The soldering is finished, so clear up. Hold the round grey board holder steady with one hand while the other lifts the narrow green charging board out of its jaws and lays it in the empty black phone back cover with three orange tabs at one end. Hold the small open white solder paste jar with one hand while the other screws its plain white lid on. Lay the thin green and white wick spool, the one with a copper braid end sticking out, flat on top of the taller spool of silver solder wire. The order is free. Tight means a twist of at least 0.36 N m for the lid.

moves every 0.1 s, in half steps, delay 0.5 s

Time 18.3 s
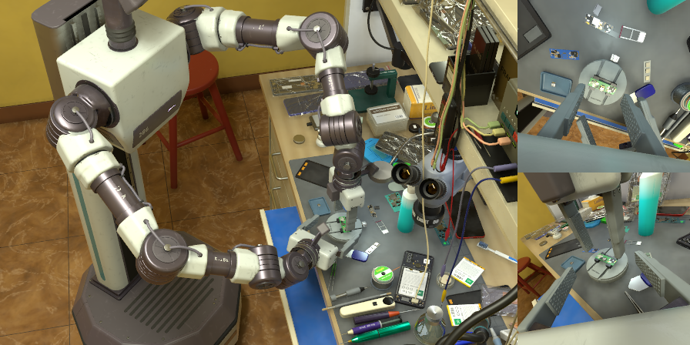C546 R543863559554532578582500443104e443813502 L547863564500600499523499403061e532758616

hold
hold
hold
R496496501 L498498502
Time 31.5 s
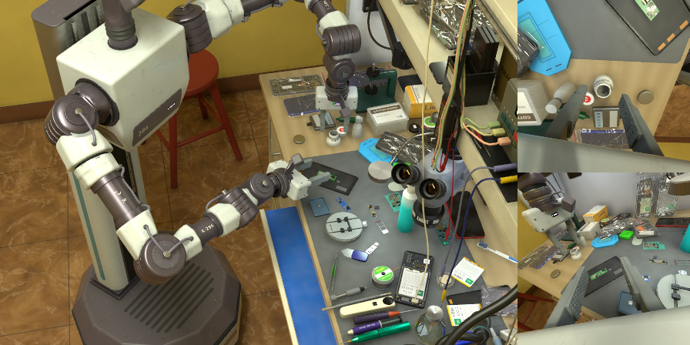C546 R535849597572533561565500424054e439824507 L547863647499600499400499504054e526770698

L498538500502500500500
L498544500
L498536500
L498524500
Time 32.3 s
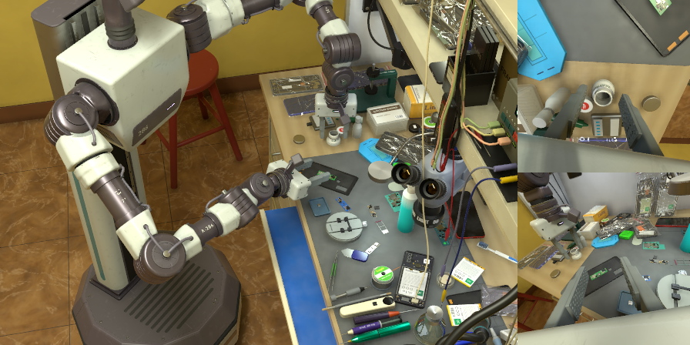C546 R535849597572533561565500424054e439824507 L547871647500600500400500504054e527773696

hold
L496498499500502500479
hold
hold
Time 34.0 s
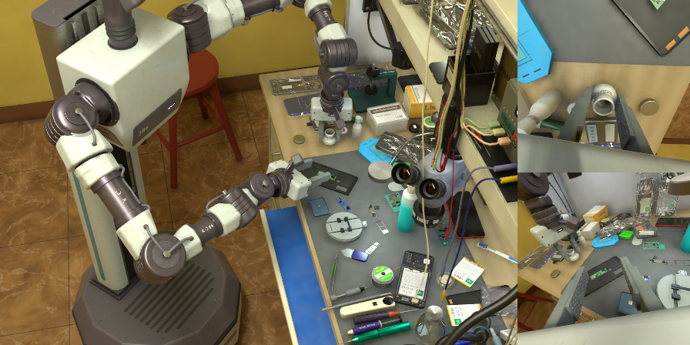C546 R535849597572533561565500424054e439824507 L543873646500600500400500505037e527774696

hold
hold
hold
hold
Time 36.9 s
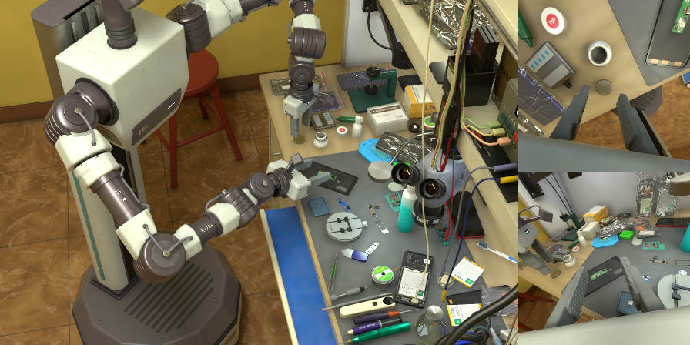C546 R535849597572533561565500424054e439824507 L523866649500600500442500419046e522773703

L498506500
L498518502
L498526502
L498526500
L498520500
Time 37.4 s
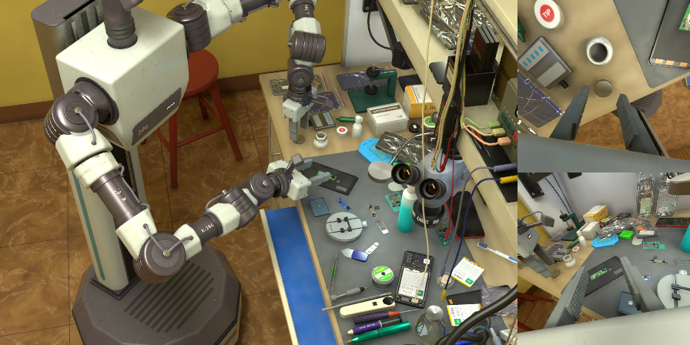C546 R535849597572533561565500424054e439824507 L523868649500600500442500419046e523774703

L498512500
hold
hold
hold
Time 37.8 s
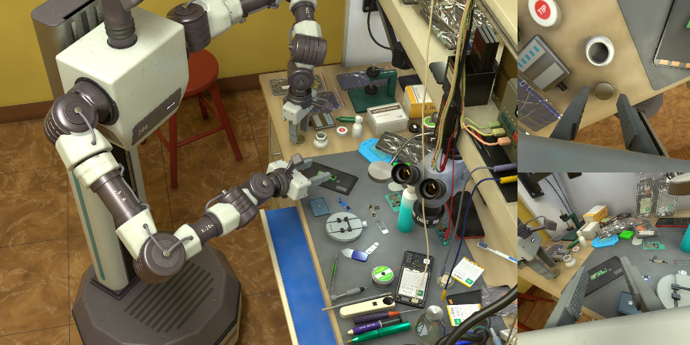C546 R535849597572533561565500424054e439824507 L523872649500600500442500419046e523775702

L498498500498500500476
hold
L498498500500500500500
hold
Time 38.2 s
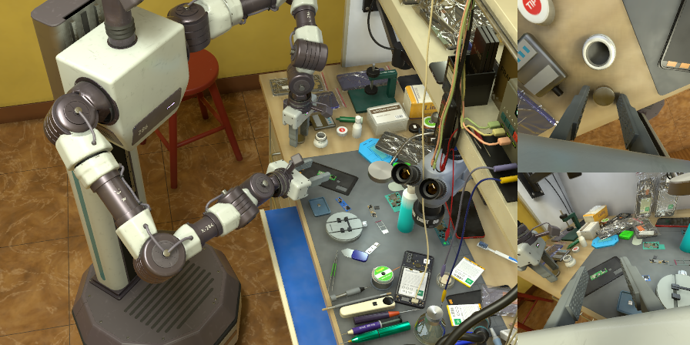C546 R535849597572533561565500424054e439824507 L523875649500600500442500419046e524776702

hold
hold
hold
hold
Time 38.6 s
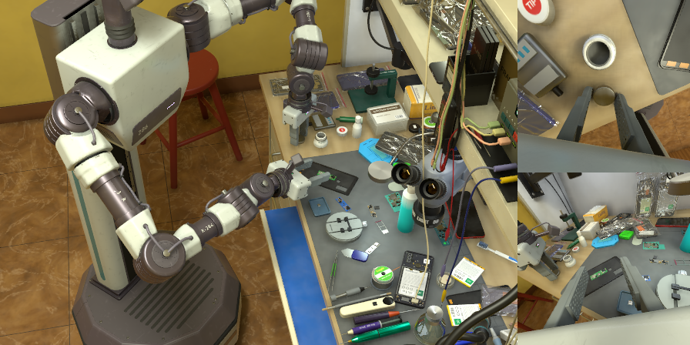C546 R535849597572533561565500424054e439824507 L523875649500600499442500419034e523776702

R497500510 L496494499
R497506526 L496488499
R496514548500502500500 L498464500
R497520570 L502432498
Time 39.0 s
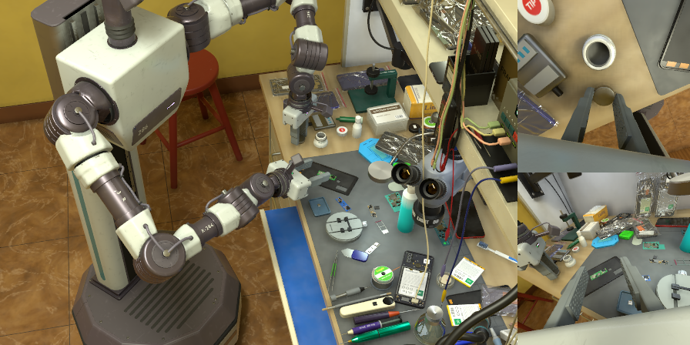C546 R535849597572533561565500424054e439824507 L523875649500600500442500419032e523776702

R495522582 L527424493500480500500
R495524586500502500500 L563442484500444500500e510470485
R495526584500504500500 L584464476502424500500
R497526584 L579480478502430500500
R495524584 L552492485500454500500
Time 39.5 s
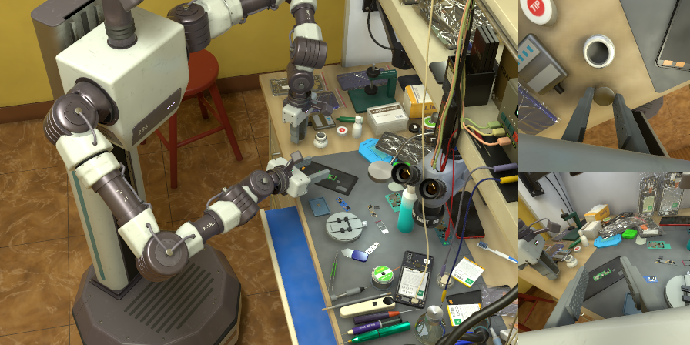C546 R535850602572533561565500424054e440826511 L523872649500600500442500419032e523775703

R495524586 L521496493
R494522578500502498500
R494516560 L496498501500500498500
R495510536500502500500 L498498500
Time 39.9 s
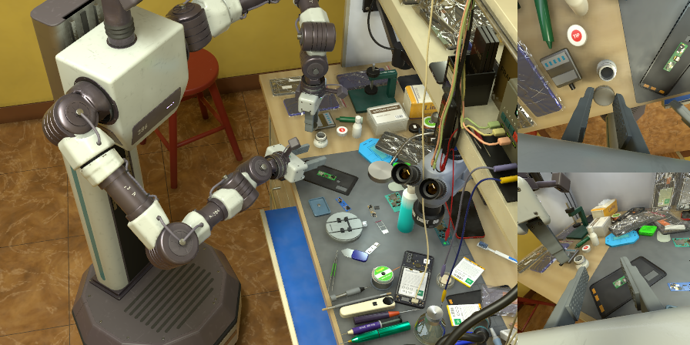C546 R534856619573533560564500423054e445833524 L534860647500600500470500405032e524770701

R498502514
hold
hold
hold
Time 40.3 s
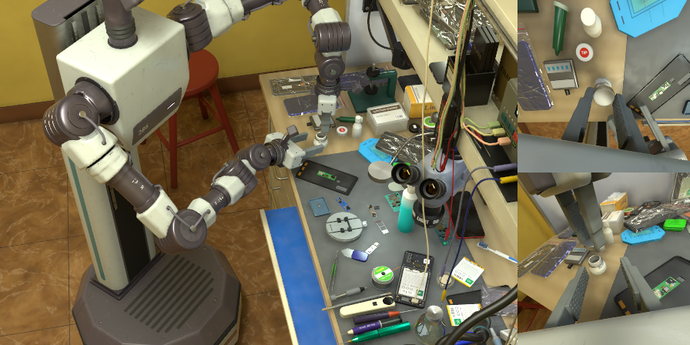C546 R534861637574532559563500422054e447839539 L541859645500600500490500400032e526769698

R503504504
R509512509
R516522514
R522526517
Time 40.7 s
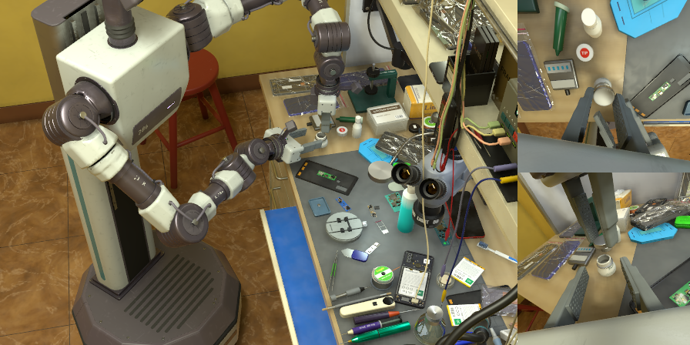C546 R534862641574532559562500422054e447840544 L541859645500600500490500400032e526769698

R522526519
R516522516
R511516511
R507510505
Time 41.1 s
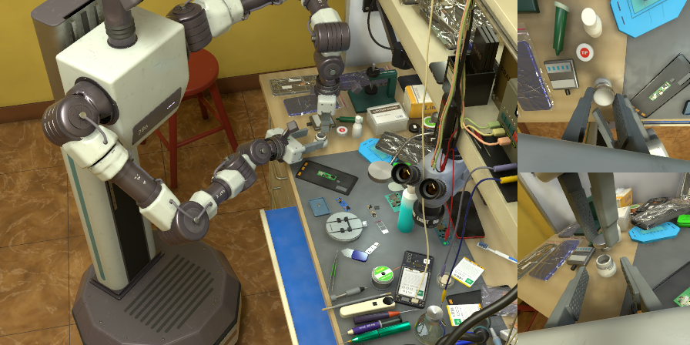C546 R535864643574532559562500422054e448840545 L541859645500600500490500400032e526769698

R502504502
R500502500500500500472
hold
hold
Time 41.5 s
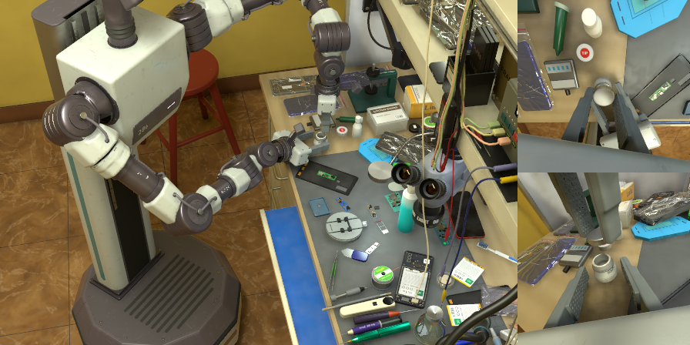C546 R540870647574532559562500422054e450840552 L541859645500600500490500400032e526769698

R500500500500500498500
hold
hold
hold
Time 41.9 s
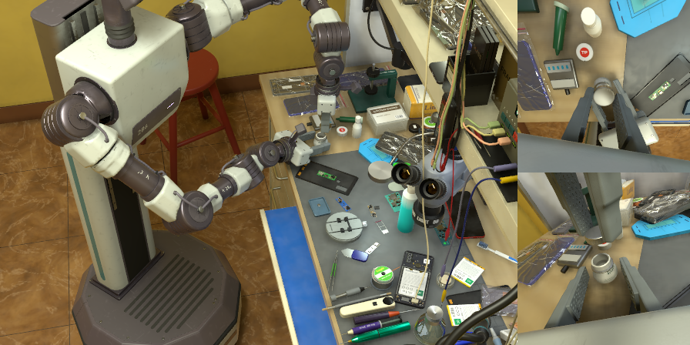C546 R540871647574533559562500422046e450839553 L541859645500600500490500400032e526769698

hold
L494506499
L490516501
L486526502
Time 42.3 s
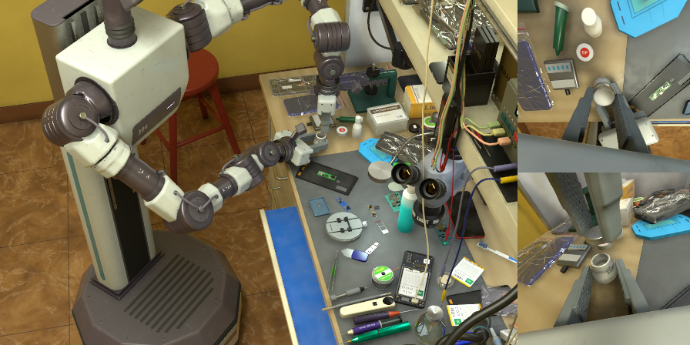C546 R540871647574534559562500422038e450839553 L541859645500600500490500400032e526769698

L486528502
L488526500
L494518499
L498512500
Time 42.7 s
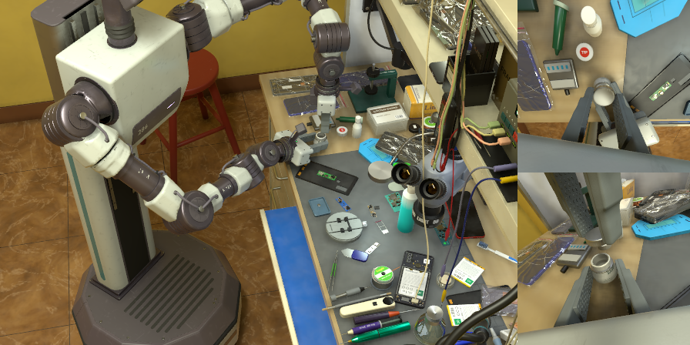C546 R540871647574534559562500422038e451839553 L540860645500600500490500400032e526769698

L498508500
hold
hold
L498504500500522500500
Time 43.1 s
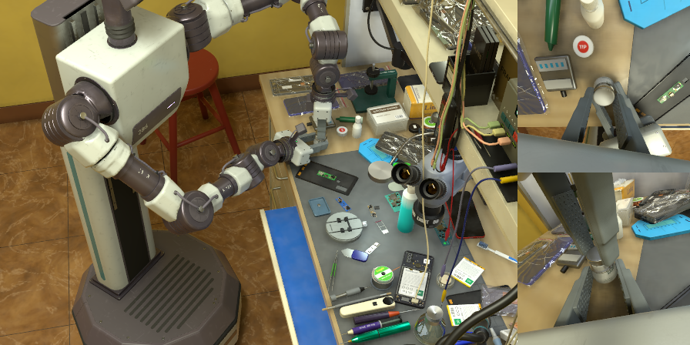C546 R540871647574534559562500422038e450839553 L538866645500600500490500400032e526771698

L498504500500550500500
L498504500500582500500
L498504500500604500500e501496492
L498504500500616500500
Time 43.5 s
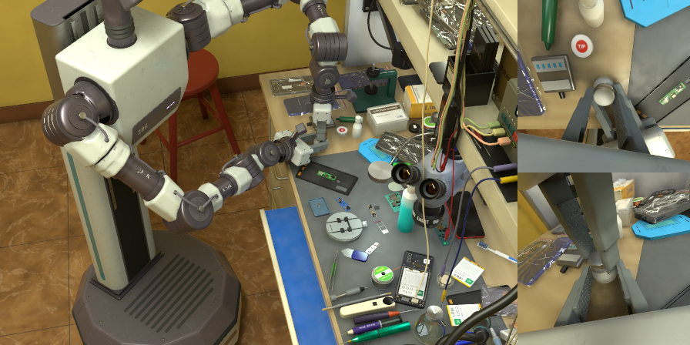C546 R541871647574534559562500422038e451839553 L538867645500600500490500400032e526772698

L498504500500618500500
L498504500500618500500
L498504500502618500500
L498504500502618498500e505496495
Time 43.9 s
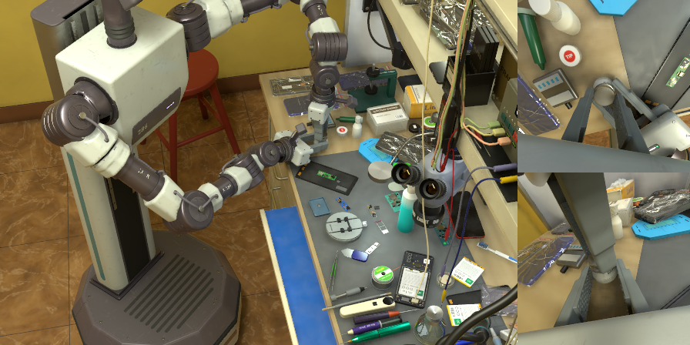C546 R541871647574534559562500422038e451839553 L538867645500600500451500413032e526772698

L498504500500620500500
L496504499500620500500
L496504499500620500500
L496504499502620500500e503498492
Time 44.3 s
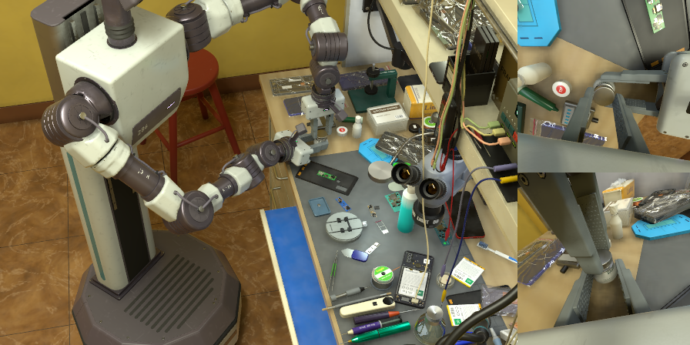C546 R541871647574534559562500422038e451839553 L538867645500600500403500477032e526772698

L496504499502620500500
L496504499500620500500
L496504499500620500500e502496496
L496504501500620500500
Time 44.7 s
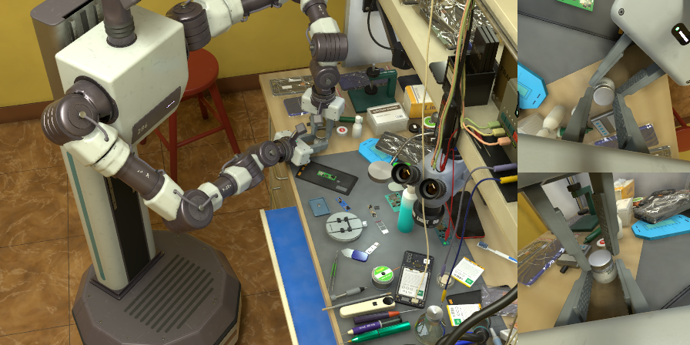C546 R541871647574534558562499422038e450839554 L538867645500600500418500557032e526771698

L496504501502620500500
L496504501502620500500
L496504501502618500500
L496504501502620500500e503496494
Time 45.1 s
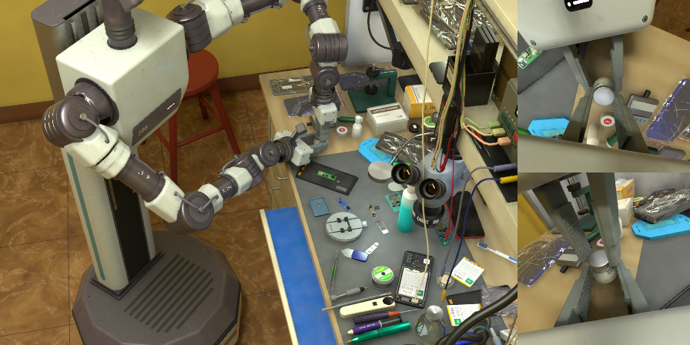C546 R541871647574534558562500422038e451840553 L539867645500600500487500599032e526771697

L496504501502618500500
L496504501502620500500
L498504502500614500500
L498504504500598500500
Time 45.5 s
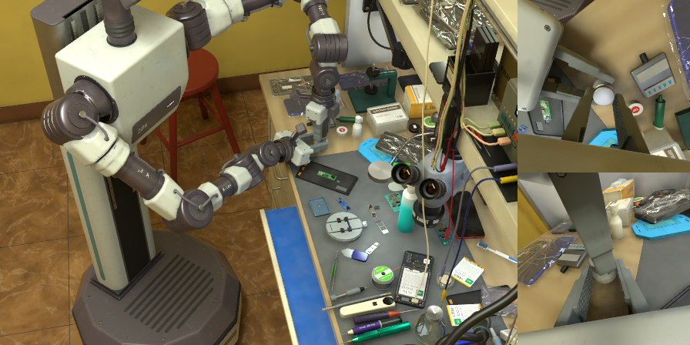C546 R541871647574534559562500422038e450838554 L538868645500600500566500575032e527770697

L496504503502574500500e502498496
L496504501502544500500
hold
hold
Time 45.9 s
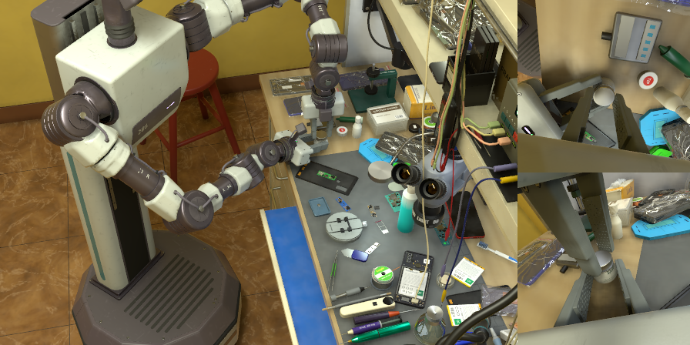C546 R541871647574534558562499421038e451839553 L538868645500600500600500503032e527770697

hold
L494500499500502502510
L494496499500500502508
L494494499
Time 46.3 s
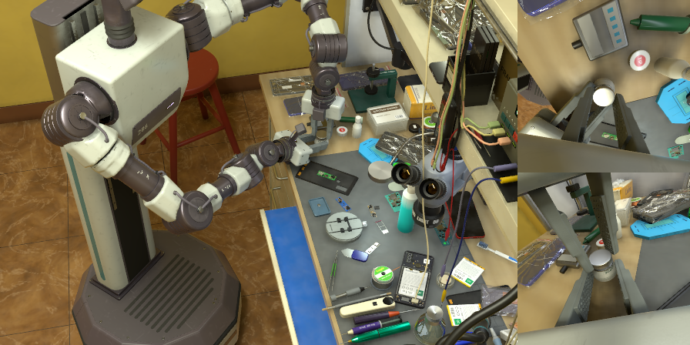C546 R541871647575534558561500421036e450840553 L539868645501600500593499462032e527769697

L494494501
L498482500
R500500500502500498515 L498464500500500498500
L502436498499500490500
L504418499499500480500
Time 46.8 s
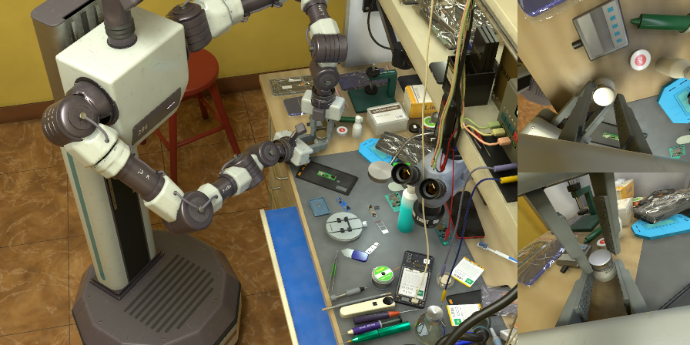C546 R540871647574534559562500422036e450839553 L538867645500600500593500462040e527769697

L506422499499500476500
R498498500 L506438501501500478500
R493492495 L504466501
R483482488 L500486500501500496500
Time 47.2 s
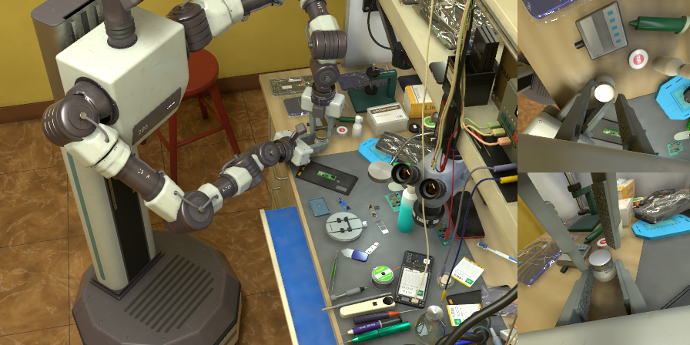C546 R541871647574533559562500422037e450839553 L538864645501600500592499462041e526768698

R474468481
R467458476
R459450471
R458446468
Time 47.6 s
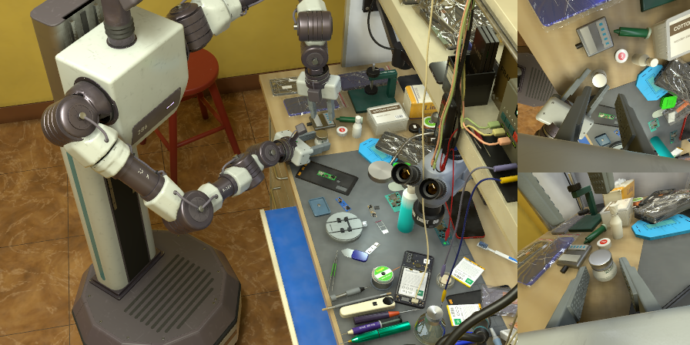C546 R541871647574533559562500422051e451839553 L540849645515599499591485462041e523765701

R461450471
R469460478
R481474488
hold
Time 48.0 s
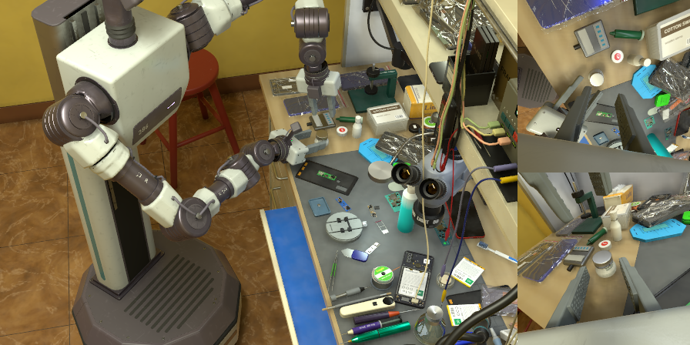C546 R536865644574533559562500422051e449840547 L540848645517599499591484462041e523764701

hold
R498500500
hold
hold
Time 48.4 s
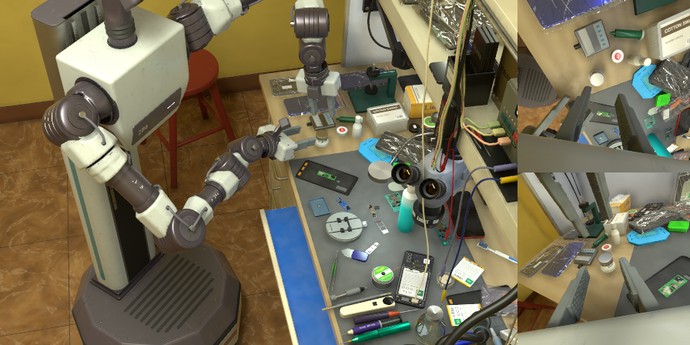C546 R529856638574533559562500422051e446839538 L540848645517599499591484462041e523764701

hold
L498498500
hold
hold
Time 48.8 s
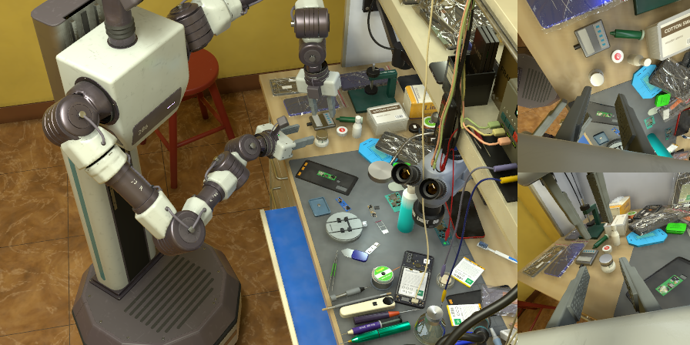C546 R528855637574533559562500422051e446839537 L540848645517599499591484462041e523764701

hold
hold
hold
hold
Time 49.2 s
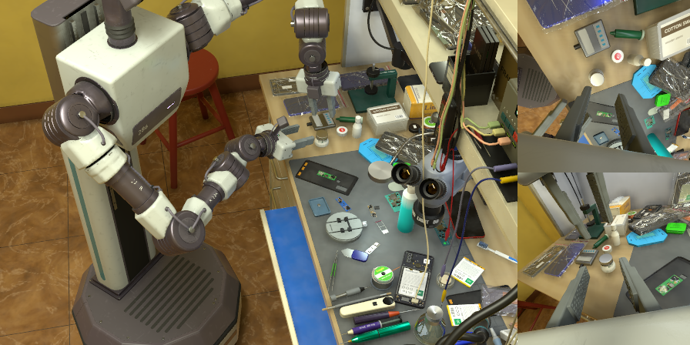C546 R528855637574533559562500422051e446839537 L540848645517599499591484462041e523764701

done
